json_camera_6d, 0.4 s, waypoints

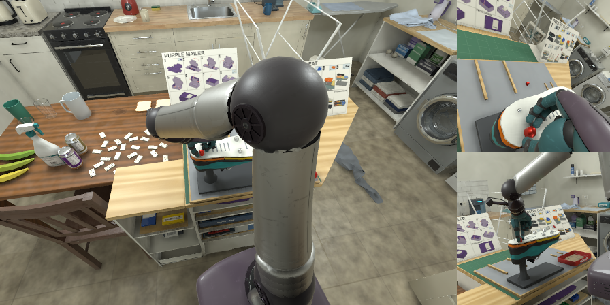R -95 -6 718, 0 66 75, 66 -56 49, 21, tips 15 29 124, 24 64 125, 7 65 126, -10 41 64, -22 40 58. Base. Camera 770, 0 -65 -76
{"arm": {"position": [-0.095, -0.006, 0.718], "rotation": [-0.749, -0.497, 0.438, 0.662, -0.564, 0.494], "gripper": 0.021, "thumb": [0.015, 0.029, 0.124], "index": [0.024, 0.064, 0.125], "middle": [0.007, 0.065, 0.126], "ring": [-0.010, 0.041, 0.064], "little": [-0.022, 0.040, 0.058]}, "base": [0.000, 0.000, 0.000]}

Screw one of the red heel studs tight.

{"arm": {"position": [-0.095, -0.005, 0.716], "rotation": [-0.993, 0.090, -0.076, -0.118, -0.747, 0.654], "gripper": 0.021, "thumb": [0.015, 0.029, 0.124], "index": [0.023, 0.065, 0.125], "middle": [0.007, 0.065, 0.126], "ring": [-0.010, 0.040, 0.066], "little": [-0.021, 0.039, 0.059]}, "base": [0.000, 0.000, 0.000]}
